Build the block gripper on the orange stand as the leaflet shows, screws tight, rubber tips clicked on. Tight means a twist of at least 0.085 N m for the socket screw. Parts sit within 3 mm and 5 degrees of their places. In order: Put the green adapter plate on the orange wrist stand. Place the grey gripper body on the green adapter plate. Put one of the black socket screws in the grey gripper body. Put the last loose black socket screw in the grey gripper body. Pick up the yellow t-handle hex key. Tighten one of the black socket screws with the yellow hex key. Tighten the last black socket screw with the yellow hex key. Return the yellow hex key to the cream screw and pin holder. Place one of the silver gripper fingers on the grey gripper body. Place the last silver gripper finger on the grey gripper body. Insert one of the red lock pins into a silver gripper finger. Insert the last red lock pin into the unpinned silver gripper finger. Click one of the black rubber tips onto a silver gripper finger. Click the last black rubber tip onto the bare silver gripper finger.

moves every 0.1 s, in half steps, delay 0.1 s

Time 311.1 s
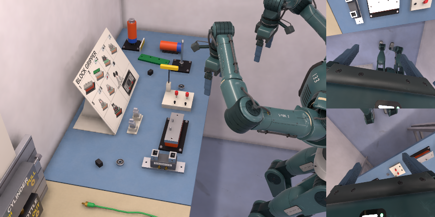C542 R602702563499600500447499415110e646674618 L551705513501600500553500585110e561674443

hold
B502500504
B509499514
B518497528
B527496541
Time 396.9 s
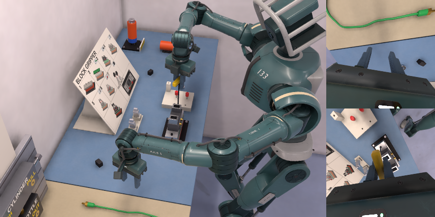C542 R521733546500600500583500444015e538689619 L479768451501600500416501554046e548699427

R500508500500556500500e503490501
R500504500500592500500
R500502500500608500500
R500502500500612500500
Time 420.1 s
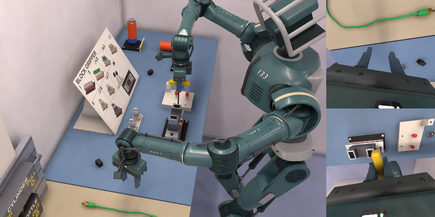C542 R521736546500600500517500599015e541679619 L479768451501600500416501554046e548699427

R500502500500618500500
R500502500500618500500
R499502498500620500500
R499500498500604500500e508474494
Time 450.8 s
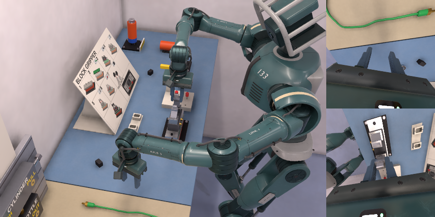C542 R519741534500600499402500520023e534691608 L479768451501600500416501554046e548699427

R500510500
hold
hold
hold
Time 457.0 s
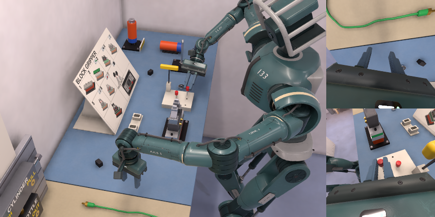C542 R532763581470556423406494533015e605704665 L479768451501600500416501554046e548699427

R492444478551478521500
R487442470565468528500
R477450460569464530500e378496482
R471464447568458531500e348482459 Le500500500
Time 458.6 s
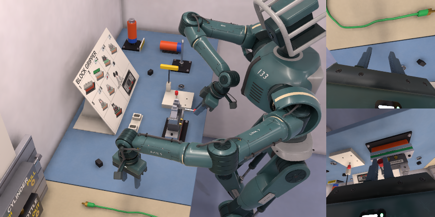C542 R539755533451586510479500402015e532688592 L479768451501600500416501554046e548700427

R499500498
hold
hold
R491500501
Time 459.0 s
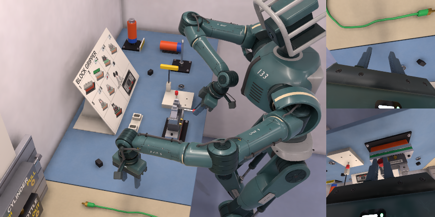C542 R538755533451587510480500402015e532688592 L479768451501600500416501554046e548700427

R484498501
R483498504
R488500504
R490500502
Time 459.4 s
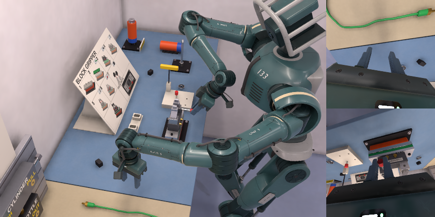C542 R535755534451587510480500402015e532688594 L479768451501600500416501554046e548700427

R491500501
hold
R497500499
hold
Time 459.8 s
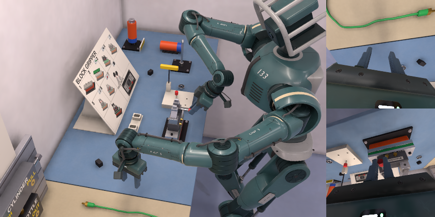C542 R534755534451587510480500402015e532688595 L479768451501600500416501554046e548700427

hold
R479500505
R460500508
R460500508501498502500
R473500504
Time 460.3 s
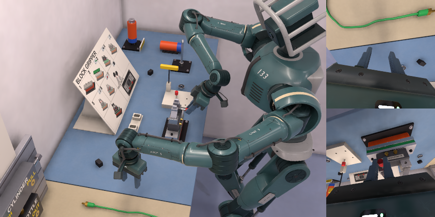C542 R529755535451587510480500402015e532688598 L479768451501600500416501554046e548700427

R487500502
R496500501498500501500
hold
hold
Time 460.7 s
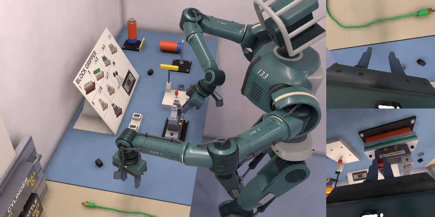C542 R526755536450586510480500402015e533688600 L479768451501600500416501554046e548700427

R497500499500500500515
R499500498500500500514
hold
hold
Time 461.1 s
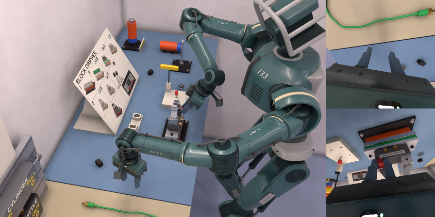C542 R526755535450586509480499402024e533688600 L479768451501600500416501554046e548700427

hold
hold
R513482501
R529466504498502497504
R555478523485512486500
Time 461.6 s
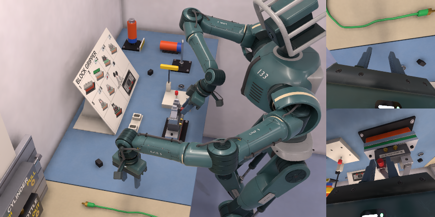C542 R527754535450586509480499402029e533687600 L479768451501600500416501554046e548700427

R566504549470526474500
R533522569458546471500
R490528577451562471500
R457528581453572474500
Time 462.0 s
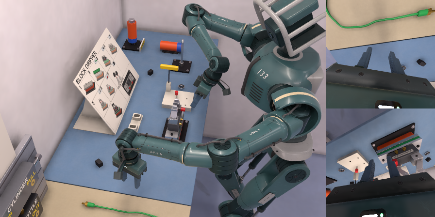C542 R537753545465594499461485409033e537691617 L479768451501600500416501554046e548700427

R446524586457576476500
R464518596455578480500
R490510602453578484500
R515502599449572489500
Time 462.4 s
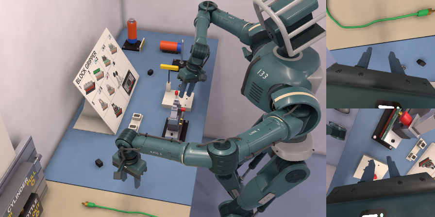C542 R528758564477595481417470453033e559702647 L479768451501600500416501554046e548700427

R528500593444564490500
R523506579437556490500
R509514569428552491500
R494518551437540493500
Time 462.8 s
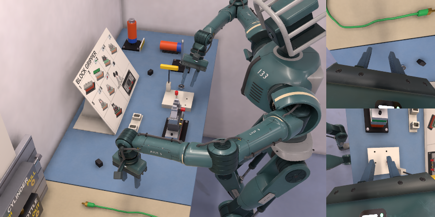C542 R532759584470584455405472512033e598704664 L479768451501600500416501554046e548700427

R480522531449528494500
R475526517457520494500e507512500 Le499500498
R475526513461518496500
R471526501466516497500
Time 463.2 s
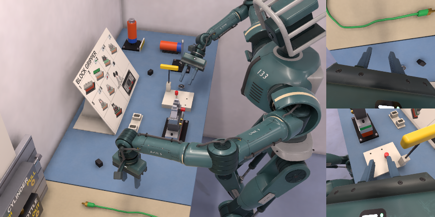C542 R529764592460562432410489543033e612703665 L479768451501600500416501554046e548700427

R471530486478510496500
R480522485489504498500
hold
hold
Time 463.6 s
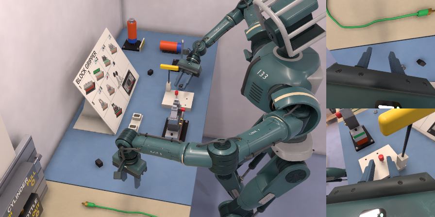C542 R523770590456550426414500551033e605706665 L479768451501600500416501554046e548700427

hold
R500500500
hold
R497504495
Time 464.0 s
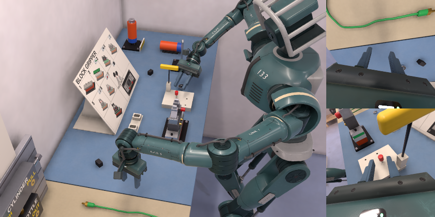C542 R523770591455550426414499551033e605706665 L479768451501600500416501554046e548700427

R491512484
R486516476502502499490
R483518475
R489514481
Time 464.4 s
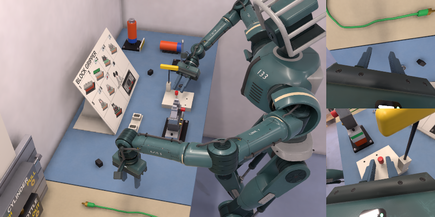C542 R521772587455550426414500552024e600706664 L479768451501600500416501554046e548700427

R494506492
hold
R500500500
R500500500499500498477
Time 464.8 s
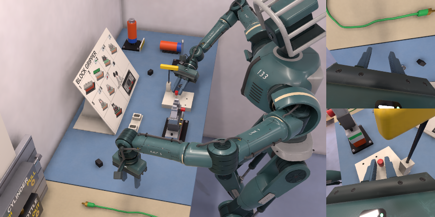C542 R520773585455550426414499552023e597707664 L479768451501600500416501554046e548700427

hold
R500500500
hold
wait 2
R500488500
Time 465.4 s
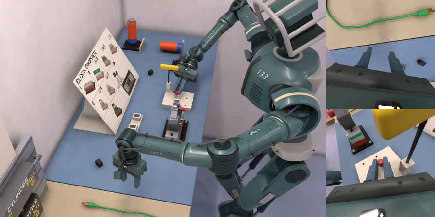C542 R520773585455550426415500552014e596707664 L479768451501600500416501554046e548700427

R500474500
R501466502501500502500
R506466501503500501500
R512470499509500496500
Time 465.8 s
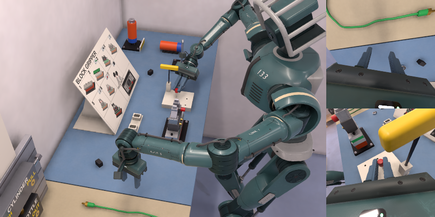C542 R520769585455551426415500552014e599706664 L479768451501600500416501554046e548700427

R518476497517500493500
R520478501522500492500
R518480502523500494500
R517480500524500493500
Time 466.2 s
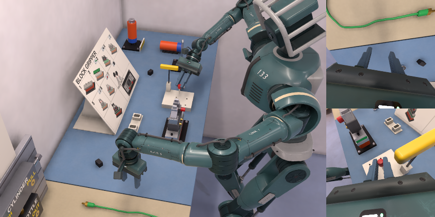C542 R523763585457560432414497552014e604705665 L479768451501600500416501554046e548700427

R514466481540492494500
R506448457560478499500e403472490 Le501500502
R492436442568464507500e355450469
R482434435564452512500e341430447
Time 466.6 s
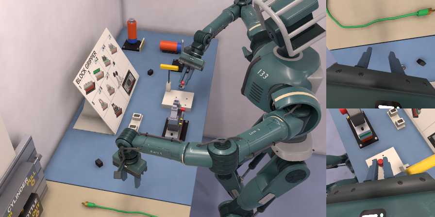C542 R527755581463579451411485542014e595703664 L479768451501600500416501554046e548700427

R487438431560444512500 Le501494502
R496440427554438511500
R516452425550434512500
R538466425547430511500e417424402
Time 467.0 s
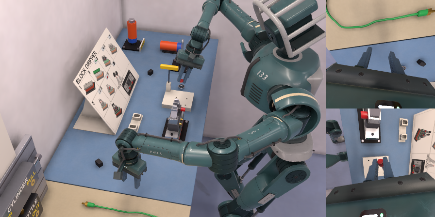C542 R524741566470593478406467492014e564687649 L479768451501600500416501554046e548699427

R555486425546430510500e426430393
R562504425546430510500e432440377 Le500506500
R555524421546430510500e437458356
R534534416544432511500e445474343
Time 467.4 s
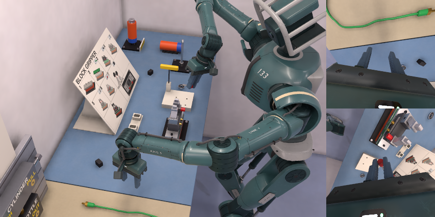C542 R535738549468595496428473436014e547672625 L479768451501600500416501554046e548699427

R518546410540438512500e457490343
R507552408532444512500e472506347
R501554410524458513500
R498550413515474514500
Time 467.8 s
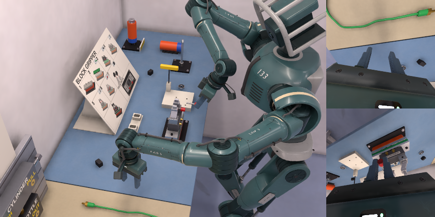C542 R540747530459591508468494405014e538669591 L479768451501600500416501554046e548699427

R485536440506486513500
R470520470
R471508493499500503500
hold
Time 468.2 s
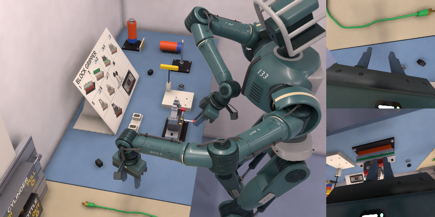C542 R537755516451586509481500402014e537673573 L479768451501600500416501554046e548699427

R499500498
hold
hold
R494500502
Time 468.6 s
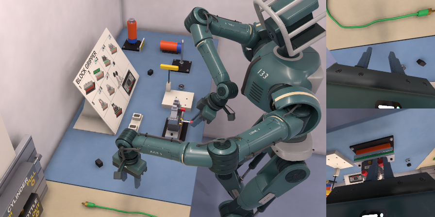C542 R535755516450586510480500402014e537674573 L479768451501600500416501554046e548699427

R485500503
R482500503
R487500502
R490500502
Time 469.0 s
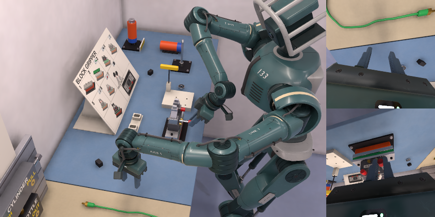C542 R532755517450586510480500402014e537674574 L479768451501600500416501554046e548699427

R490500502
hold
R496500501
hold
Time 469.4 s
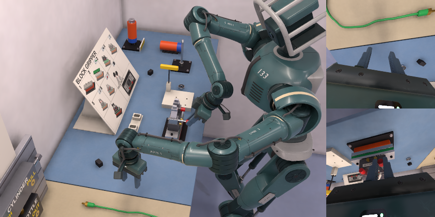C542 R531755517450586510480500402014e537674576 L479768451501600500416501554046e548699427

hold
R479500505
R460500508
R461500507
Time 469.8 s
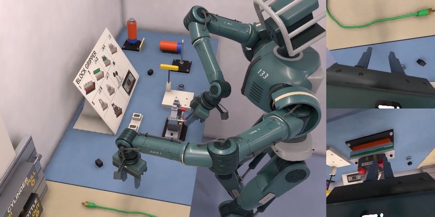C542 R527755518450586510480500402014e536674577 L479768451501600500416501554046e548699427

R473500504
R487500502
hold
R497500499
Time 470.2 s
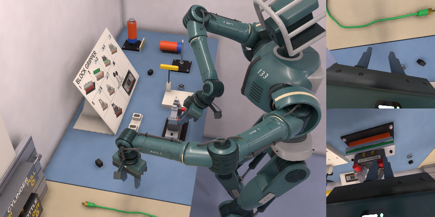C542 R523755519450586510480500402014e536675579 L479768451501600500416501554046e548699427

hold
R497500499500500500514
hold
R500500500
hold
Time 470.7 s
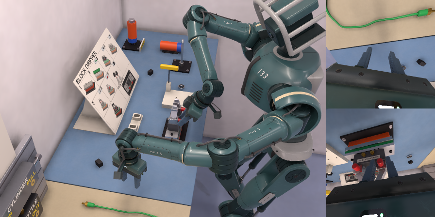C542 R522755519450586510480500402028e536675579 L479768451501600500416501554046e548699427

hold
hold
R512480499498500501500
R523456501494506499517
R526434516483530497500
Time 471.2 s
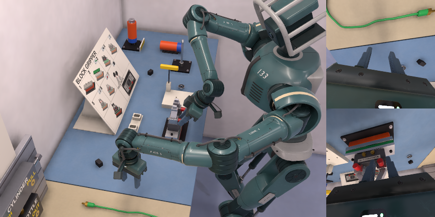C542 R523754519450586509480499402028e536674580 L479768451501600500416501554046e548699427

R525424536471554496500
R511430551465568495500
R498444560462576495500e518480585
R481468567462578495500e517494588
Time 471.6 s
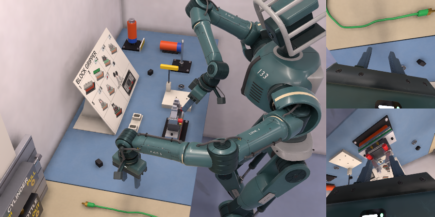C542 R528737527457590509442480421045e540666596 L479768451501600500416501554046e548699427

R465486573465578492500e515510592
R453500579467580491500e515522592
R447508581468580493500e519528587
R445512582471580493500e521528576
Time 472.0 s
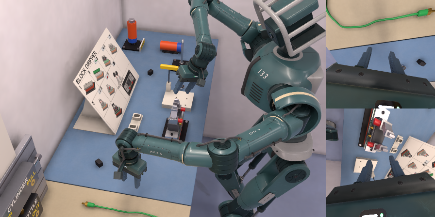C542 R521734541465594507411469467045e542669611 L479768451501600500416501554046e548699427

R447514581475580493500
R449516581475582493500
R450518583477582492500
R452518585480582492500
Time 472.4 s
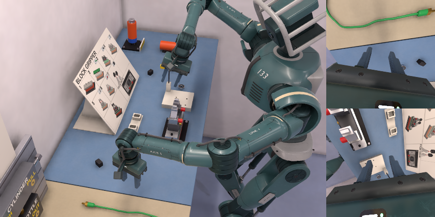C542 R510737559475597505408475530045e547675627 L479768451501600500416501554046e548699427

R453522583482582491500
R459524585484582491500e521520534
R463528587484584491500e522518531
R470528587487582492500e519518528
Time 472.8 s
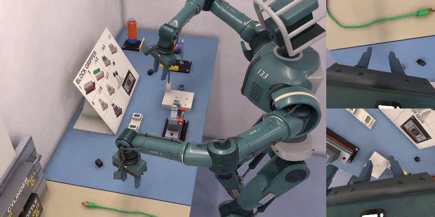C542 R499742578485599503444489582045e552681636 L479768451501600500416501554046e548699427

R475532588490582490500
R479534585492582488500
R482536583495578489500
R485526566497562492500
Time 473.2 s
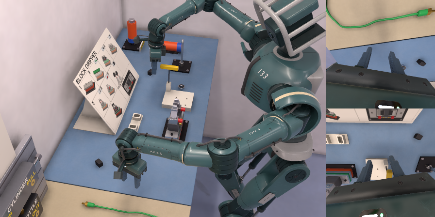C542 R493749597495600501503499600045e556686642 L479768451501600500416501554046e548699427

R488520550498546494500
R493510525499524496500
R497504507
R500500500501500502500
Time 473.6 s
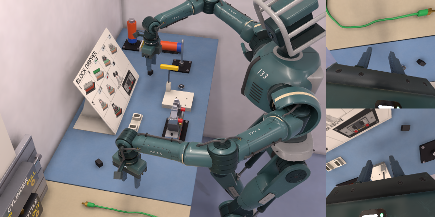C542 R491753608500600499538500593045e557689644 L479768451501600500416501554046e548699427

hold
hold
B501500499
B508499489
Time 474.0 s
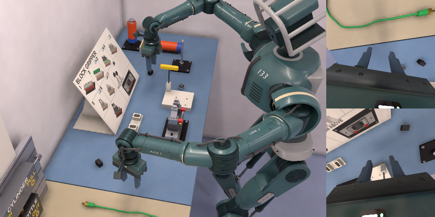C542 R491753608500600500538500593045e557689644 L479768451501600500416501554046e548699427

B521497472
B533496456
R495504503499500498500 B540495447
B540494447
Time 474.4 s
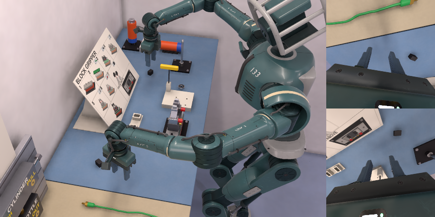C542 R489753618499600500545500589045e557689649 L466768463501600500420501560046e532699434

R500500500 B533495456
B520497473
hold
hold
